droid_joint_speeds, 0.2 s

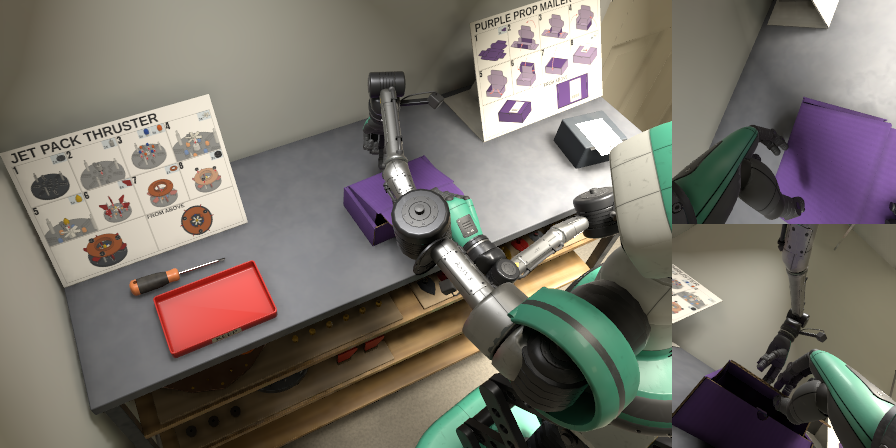R joints 49 16 -85 116 -54 -100 79, 462 41 108, 85 -11 -52, 51 -7 85, 4, tips 15 38 124, 24 57 126, 6 57 126, -10 40 66, -22 39 60. L joints 95 1 -76 36 78 -92 -8, 603 35 104, -40 35 -85, -63 57 53, 69, tips 15 -4 124, 24 -88 126, 6 -89 125, -10 -41 66, -22 -39 60. Torso joints 239. Base. Camera -30 660 1035, 49 -37 -79, -60 -80 1

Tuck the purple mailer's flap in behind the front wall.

[-0.27, -0.09, 0.08, 0.22, -0.14, -0.09, -0.29, 1.00, 0.000, 0.000, 0.000, 0.000, 0.000, 0.000, 0.000, 0.000, 0.000, 0.000, 0.000, 0.000, 0.000, 0.000, 0.000, -0.01, 0.02, 0.00, 0.04, 0.00, 0.00, 0.02, 0.21, 0.000, 0.000, 0.000, 0.000, 0.000, 0.000, 0.000, 0.000, 0.000, 0.000, 0.000, 0.000, 0.000, 0.000, 0.000, 0.002, 0.000, 0.000, 0.00]
